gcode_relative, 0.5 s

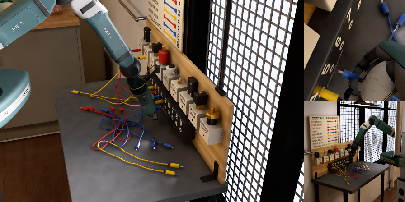R 552 335 48, 14 73 -67, 28 -68 -68, 0, tips 17 37 105, 19 57 108, 7 45 63. Base. Camera 722 -908 808, -12 86 -50, 99 14 0

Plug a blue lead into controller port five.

G91 G1 X-0.1 Y3.9 Z-2.9 A1.0 B1.9 C-5.6 S0.0
